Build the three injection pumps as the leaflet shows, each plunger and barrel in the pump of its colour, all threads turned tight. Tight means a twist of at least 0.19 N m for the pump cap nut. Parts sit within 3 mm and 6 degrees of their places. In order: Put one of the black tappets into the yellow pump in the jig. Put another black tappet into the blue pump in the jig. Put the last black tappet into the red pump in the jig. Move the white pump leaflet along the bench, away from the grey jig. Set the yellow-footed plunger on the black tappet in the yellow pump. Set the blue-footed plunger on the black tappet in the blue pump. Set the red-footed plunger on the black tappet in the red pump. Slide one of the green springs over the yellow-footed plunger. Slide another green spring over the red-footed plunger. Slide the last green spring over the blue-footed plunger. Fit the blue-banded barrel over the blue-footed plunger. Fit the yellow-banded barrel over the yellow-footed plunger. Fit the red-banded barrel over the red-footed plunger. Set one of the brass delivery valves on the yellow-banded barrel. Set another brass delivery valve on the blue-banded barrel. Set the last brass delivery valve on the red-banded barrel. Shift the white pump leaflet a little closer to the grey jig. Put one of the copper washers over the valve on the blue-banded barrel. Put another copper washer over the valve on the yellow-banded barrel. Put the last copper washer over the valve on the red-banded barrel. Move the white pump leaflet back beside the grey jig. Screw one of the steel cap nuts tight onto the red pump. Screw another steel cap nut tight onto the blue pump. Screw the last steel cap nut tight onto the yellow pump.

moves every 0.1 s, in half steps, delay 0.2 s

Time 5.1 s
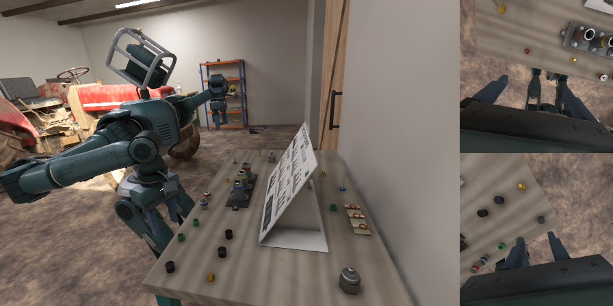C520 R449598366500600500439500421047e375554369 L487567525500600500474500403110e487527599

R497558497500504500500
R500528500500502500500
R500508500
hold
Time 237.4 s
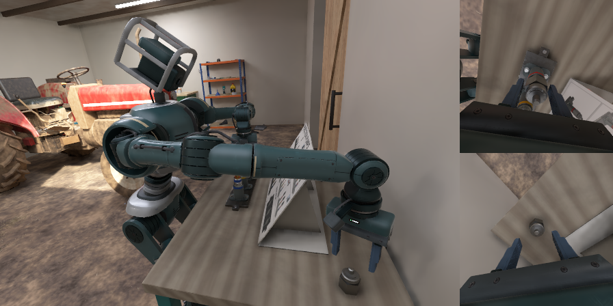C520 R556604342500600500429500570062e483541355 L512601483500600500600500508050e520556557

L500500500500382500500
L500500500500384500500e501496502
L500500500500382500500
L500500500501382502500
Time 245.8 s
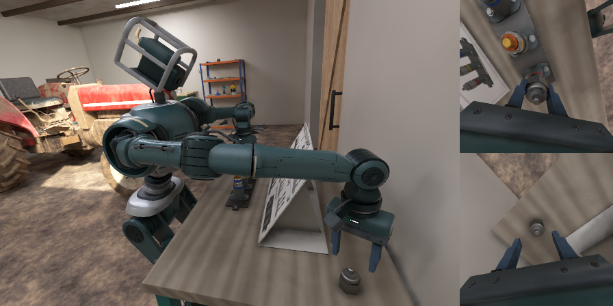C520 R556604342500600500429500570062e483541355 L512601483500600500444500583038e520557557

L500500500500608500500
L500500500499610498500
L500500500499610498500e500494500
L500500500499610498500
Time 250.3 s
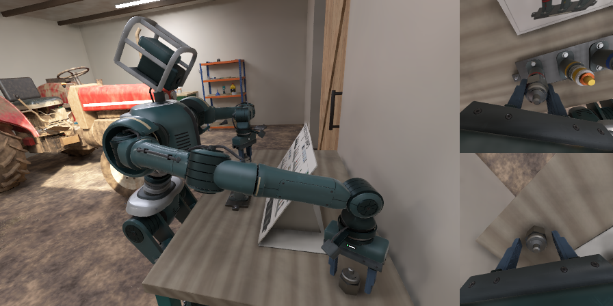C520 R556622342500600500428500570061e485550356 L512602483500600501431501428038e521557557

hold
R500500500
hold
R500498500 L500496500
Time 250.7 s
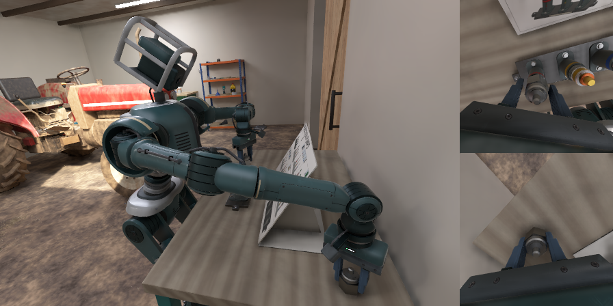C520 R556622342500600500428500570038e485550357 L512602483500600501432501427051e520557557

R499482496 L500480500
R497460488 L500460500500500500511
R490432472 L501440502500496500500
R482412457 L502430506500486500500
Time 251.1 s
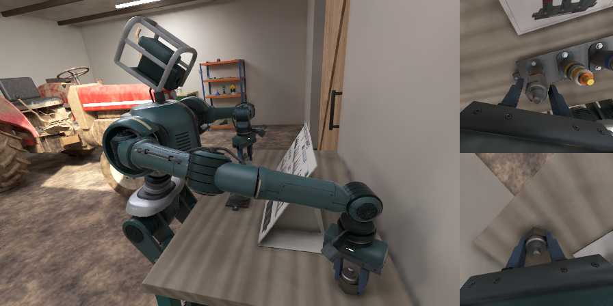C520 R556620341500600500428500570038e484548356 L512599483500600500432500427051e521555556

R474400457 L504436514500458500500
R465398470 L506450523500428500500
R456400489 L514460529501414502500
R448404506 L524464529501414502500e479474529
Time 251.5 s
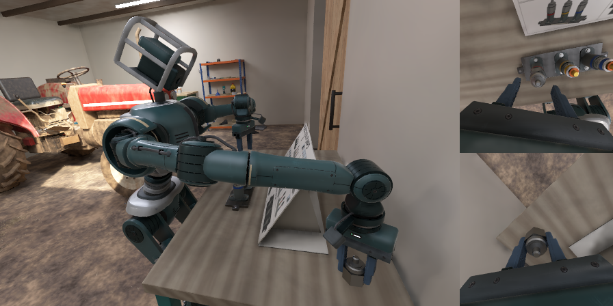C520 R551598333500600500428500570038e478538350 L513584485500600500456500410062e520549558

R440410525e437440466 L535468528502412499500
R437420544 L538474525502414499500
R436434563 L543480521500414500500
R437446573 L547484520500414500500
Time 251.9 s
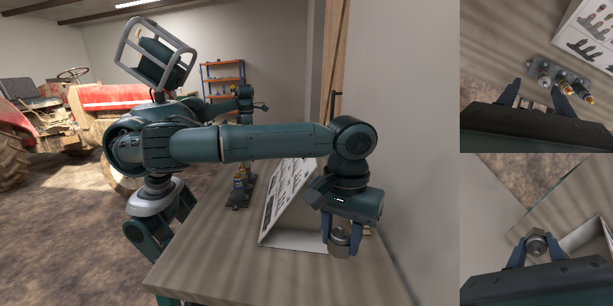C520 R540581336500600500428501570038e464526342 L518577491500600501511501401062e516544563

R440456583 L548488518500414500500
R441464589 L550490517500414500500
R445474594502500501500 L552494515500414500500
R446482598502498501500e479480500 L553498512499414498500e498492501
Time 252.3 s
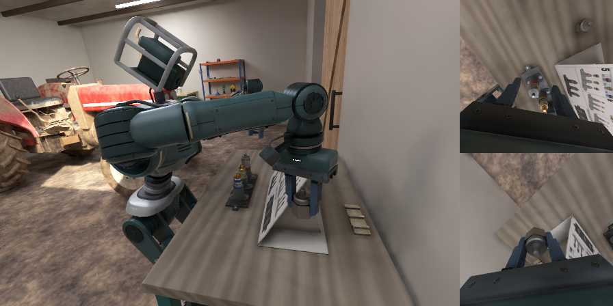C520 R527570352501600499428501570038e452521338 L528574495499600500569501427062e514544566

R450488599501484502500e489480505 L553500510501412498500e501492498
R454494598501466502500e500484506 L552502509500412500500e502494493
R459498594501442502500e508492508 L554506506500414500500
R465502591502424501500e515494510 L554508506499414498500
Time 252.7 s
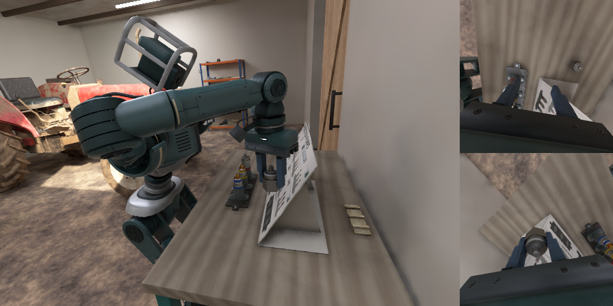C520 R516566372501600499423501563038e449517339 L539574498499600500599501484062e514543565

R467506590502414501500e522494513 L554512506499414498500
R469510590501412502500e531494514 L553514504500414500500
R470514587501412502500e536496519 L552518500500414500500
R474516586500414500500e542496524 L549520499500414500500
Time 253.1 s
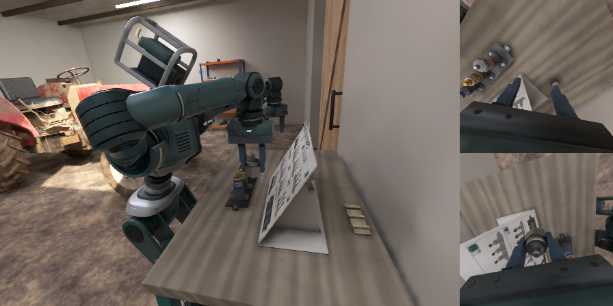C520 R508567391500600500401500512038e454516341 L551576499500600499589500546062e516543563

R476518587500414500500e550498530 L548522499500414500500
R479522589500414500500e555500535 L547524497500412500500
R481526588501412502500e559502540 L546528494500412500500
R484530585501412502500e562506545 L543532492502414499500
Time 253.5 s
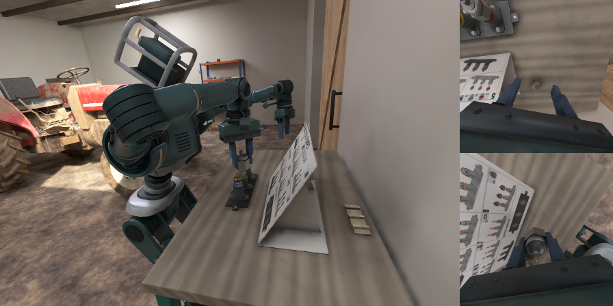C520 R502571409500600499414500450038e464515348 L561580499500600499543501590062e519544559

R490534584502414499500e564512551 L541534489501414498500
R494538583502414499500e565520557 L536538488499412498500
R499542579500414500500e564524561 L530540488500414500500
R502544576500416500500e561528562 L527542484500414500500
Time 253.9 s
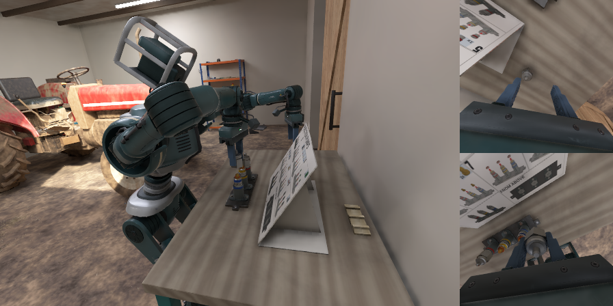C520 R499578428500600500462500408038e478517359 L570587497500600500480500598062e523546554

R504544553500440500500 L521546480500412500500
R504538528502468499500 L513548480500416500500
R503524510502486499500 L506544484499436498500
L503538489499460498500
